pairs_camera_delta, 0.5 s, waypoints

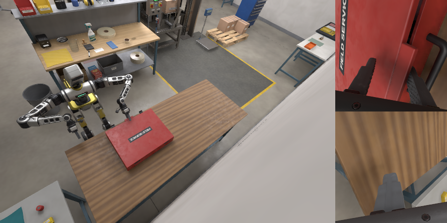R -803 235 1402, 29 89 35, 55 15 -82, 0. L -402 83 1621, 35 90 27, -52 -5 85, 49. Base. Camera 1512, 13 -59 -80

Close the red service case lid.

R: position x=+0 y=+0 z=+0 rotation rx=+0.1 ry=+0.1 rz=+0.0 | L: position x=-1 y=+4 z=+5 rotation rx=+0.1 ry=+0.3 rz=+0.2 grip=-1 | base forward=+0 left=+0 turn_left=+0.0
